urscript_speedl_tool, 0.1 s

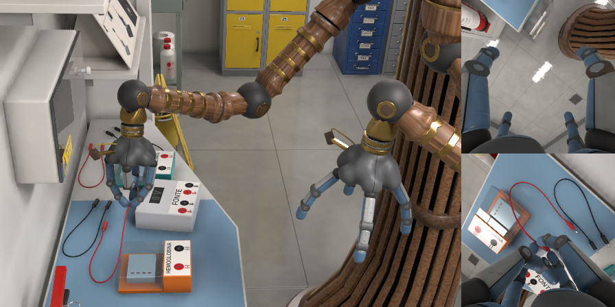R -233 998 1392, -5 96 -26, 4 26 96, 0, tips 0 34 121, 9 0 178, -2 44 179, -11 -1 179. L 284 809 1084, -10 99 3, 6 -2 100, 195, tips 0 110 179, 110 0 179, 0 -110 179, -110 0 179. Base. Camera 1127, 2 52 86, 100 -3 0

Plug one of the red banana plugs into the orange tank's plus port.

speedl(in_tool([-0.178, -0.127, -0.039, 0.89, 0.12, 0.04]), a=5) # right
rq_move(255) # right
set_thumb([0.000, 0.000, 0.000]) # right
set_index([0.000, 0.000, 0.000]) # right
set_middle([0.000, 0.000, 0.000]) # right
set_ring([0.000, 0.000, 0.000]) # right
speedl(in_tool([-0.004, -0.002, 0.000, 0.00, 0.00, 0.00]), a=5) # left
rq_move(0) # left
set_thumb([0.000, 0.000, 0.000]) # left
set_index([0.000, 0.000, 0.000]) # left
set_middle([0.000, 0.000, 0.000]) # left
set_ring([0.000, 0.000, 0.000]) # left
set_base([0.000, 0.000, 0.00])
